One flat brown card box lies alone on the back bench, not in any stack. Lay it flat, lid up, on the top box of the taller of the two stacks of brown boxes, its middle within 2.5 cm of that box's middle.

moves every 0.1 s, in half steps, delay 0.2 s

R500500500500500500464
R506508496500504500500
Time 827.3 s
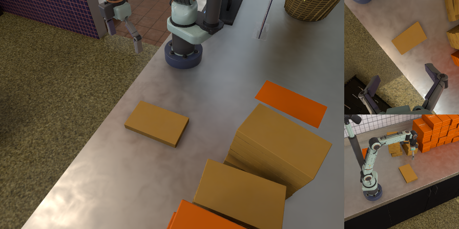C555 R468585368500600500570500429092e496529429

R516522493500512500500
R533544485500524500500
R549564478500534500500
R559580473500544500500
R568590469500548500500
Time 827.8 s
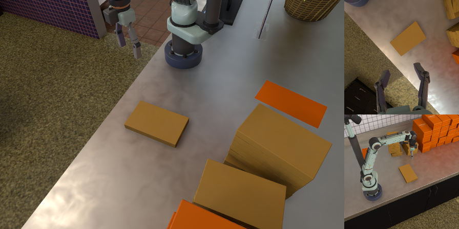C555 R471589367500600500565500424055e497529429

R570592467500550500500
R572594467500550500500
R570594467500552500500
R570598469500552500500
R568598469498552500500
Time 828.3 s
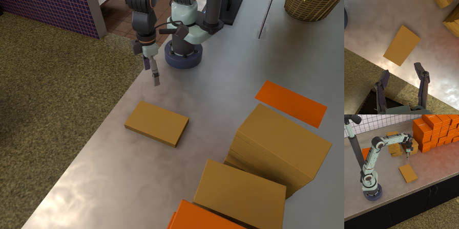C555 R483606360500600500537500407056e497532423

R565600471498550500500
R563600471498550500500
R561602473500550500500
R559604473500552500500
R557606475500552500500
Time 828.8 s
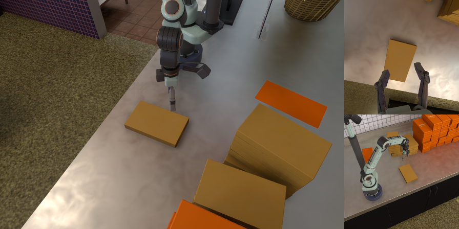C555 R496625354500600500504500400056e496538413

R553606476500552500500
R549606476498550500500
R543594480498544500500
R533576485498536500500
R522550491500524500500
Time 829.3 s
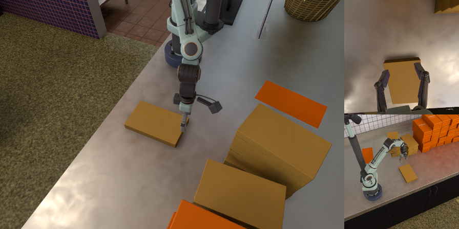C555 R507646349500600500469500405056e497550400

hold
hold
hold
hold
R498504500
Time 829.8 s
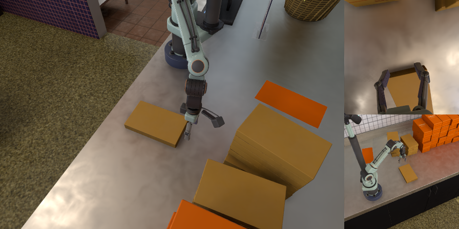C555 R510654348500600500457500410056e498557394

R496516500
R494532502
R490546504
R482552507
R465542512500504500500
R447528520500508500500
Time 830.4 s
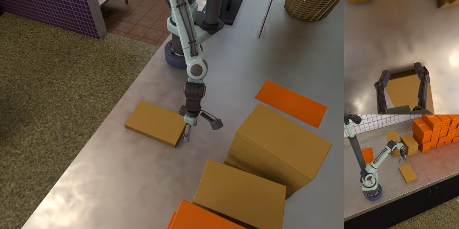C555 R510658348500600500457500410056e497559393

R429512525500514500500
R417504528500518500500
R410502532500522500500
R408500534500524500500
R410500536500524500500
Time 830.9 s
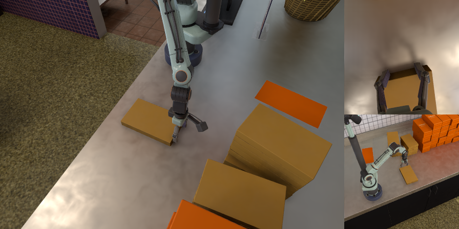C555 R501664351500600500453500412056e491561393

R412500538500524500500
R424500535500520500500
R443500527500516500500
R465500516500510500500
R482500509
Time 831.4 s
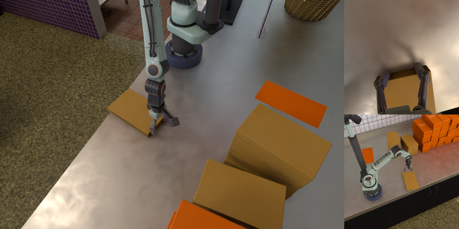C555 R482664359500600500439500421056e481559398

hold
hold
hold
hold
R502482498490496502500
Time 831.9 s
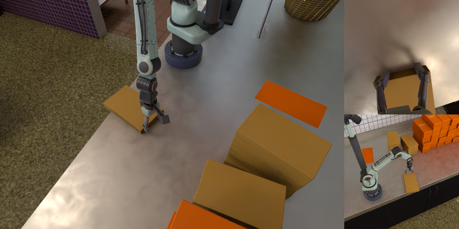C555 R478664361500600500435500424056e479558400

R504464496480490503500
R502444496470484505500
R500432498462478504500
R486432507460476506500
R473440519458476506500
R456458532458478506500
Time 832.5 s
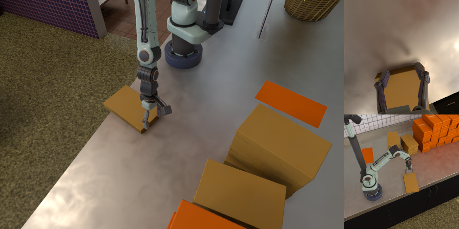C555 R478657360499599487441489420056e479551405

R446474540456478506500
R438488545456476506500
R436496547456476506500
R436500547456476506500
R436500547456476506500
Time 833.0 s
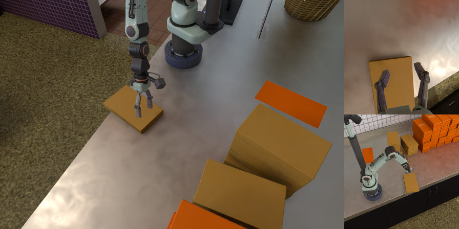C555 R472649365499592462453466419056e475543418

R434500549456476506500
R434500549454476506500
R434500549454476506500
R434498547454476508500
R436498547454476508500
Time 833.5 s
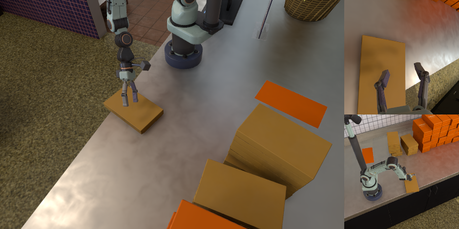C555 R458649375505575434469439427056e459548431

R434500549454476508500
R436500549454476508500
R434502549454476506500
R436502549456476506500
R438506549456476506500
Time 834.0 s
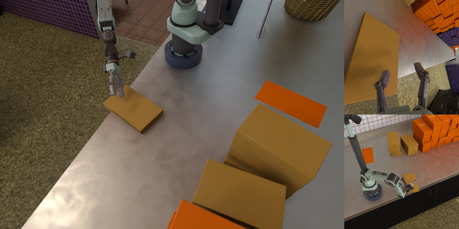C555 R445649384515552416483418446056e444562447

R442518547456474508500
R448534542456474508500
R460552532456474506500e487668563
R475564521456476506500e505688560
R488570507458478506500e524696545
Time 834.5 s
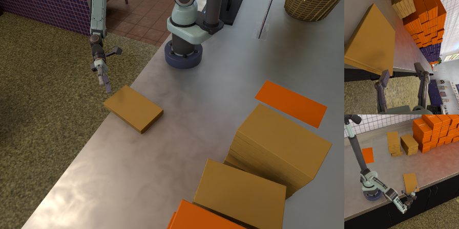C555 R433651393528526408494404471056e437583461

R494568492462482506500e537688520
R501556472e534640494
R506540456e523584479
R508522448
R508510448498500500500
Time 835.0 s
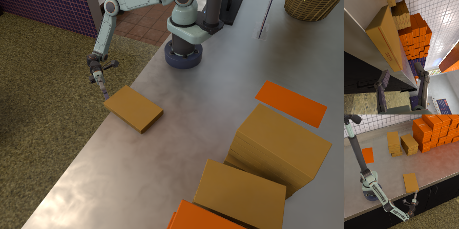C555 R430663394541502409500400498056e440619468

R506502462
hold
hold
hold
hold
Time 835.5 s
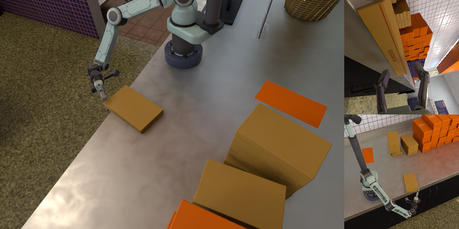C555 R432665386542500409500400500056e441624463

hold
R500500500500500500467
hold
hold
hold
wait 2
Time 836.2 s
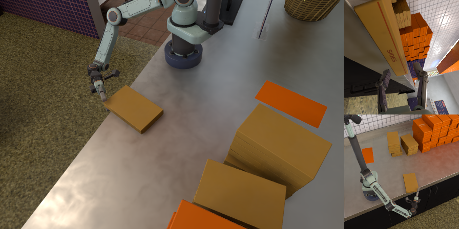C555 R432665386542500409500400500045e441624463

R500490500
R500472500
R506444496500498500500
R514416491
R533396480500496500500
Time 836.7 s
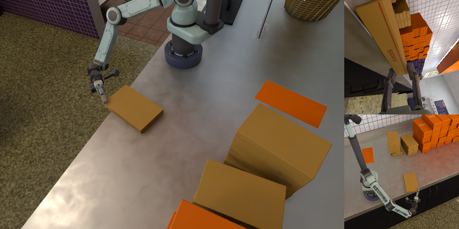C555 R432664386542500409500400500025e441622463

R556390467500496500500
R574388453500496500500
R585390448500496500500
R591390444500496500500
R593390442500494500500
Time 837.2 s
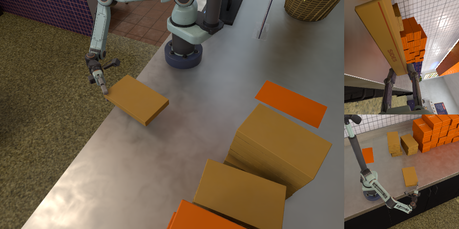C555 R438646381544500410500400500025e436601463

R595392442
R595394440500494500500
R601400439
R605410437500494500500
R613424433
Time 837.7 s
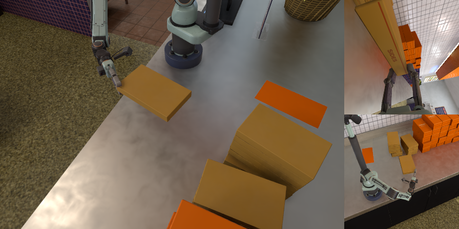C555 R456624370546500411500400500025e438579456

R619440429500494500500
R625458428
R630476426500496500500
R632490426500496500500
R634502424500496500500
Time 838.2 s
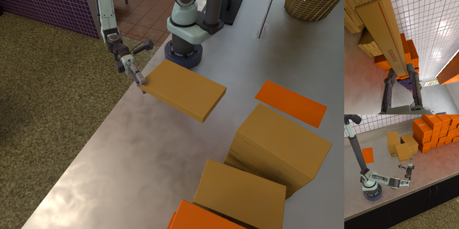C555 R478610356549500413500400500025e443566445

R634508424500496500500
R634510424500496500500
R634510426500496500500
R634510426500496500500
R632510426500496500500e561538397
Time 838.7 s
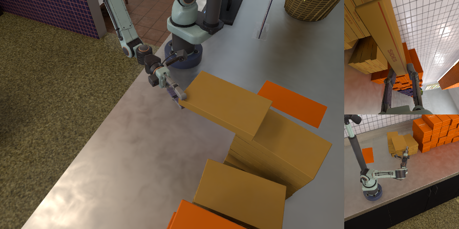C555 R501609343551500414500400500025e448569424

R625510428500496500500
R609510437500496498500
R584508450
R558506467
hold
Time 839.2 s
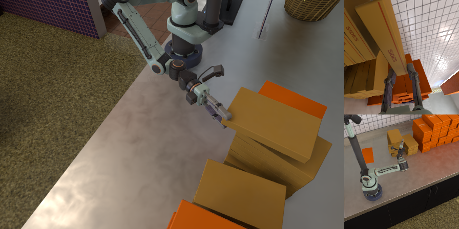C555 R529611327554500416500400500025e460575405

hold
hold
R500500498
hold
hold
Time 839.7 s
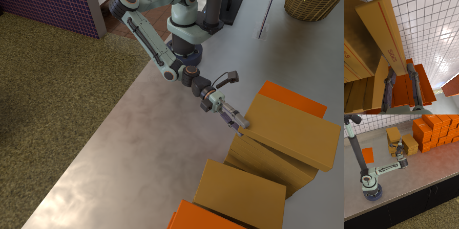C555 R536612323554500416500400500025e464578400

R500512500
R500524502
R500534502
R500536502
R500534500
R500530500
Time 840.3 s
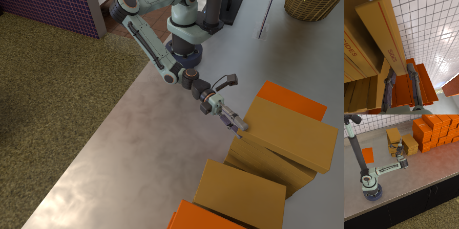C555 R536615323554500416500400500025e464580399

hold
hold
R500504500
hold
hold
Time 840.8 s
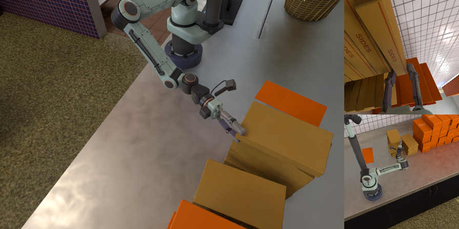C555 R536620323554500416500400500025e465584398

hold
R500500500500500500525
hold
hold
hold
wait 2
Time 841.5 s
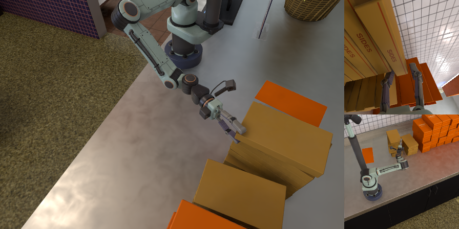C555 R536620323554500416500400500044e465585398

R498500502
R486500507
R467498516
R440496531
R416492542
R402484546
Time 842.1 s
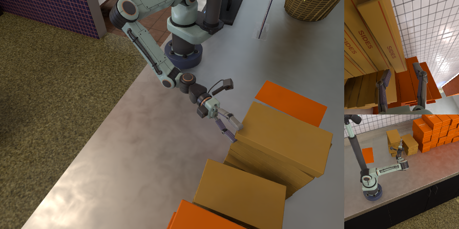C555 R533620324554500416500400500050e463584399

R398476543
R414474534
R435478525
R461484514
hold
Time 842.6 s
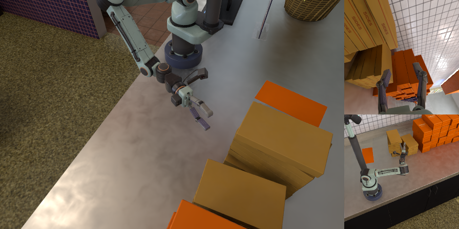C555 R516616332554500416500400500050e453578410

hold
hold
hold
hold
hold
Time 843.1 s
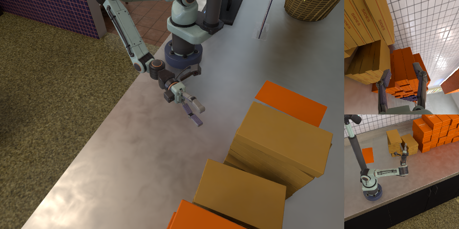C555 R512615334554500416500400500050e451575414

hold
hold
hold
hold
hold
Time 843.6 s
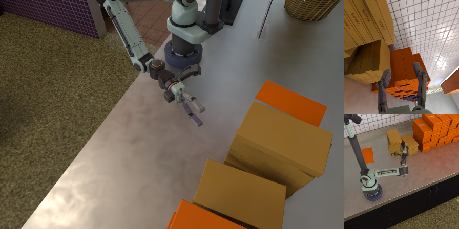C555 R512615334554500416500400500050e451575414

done
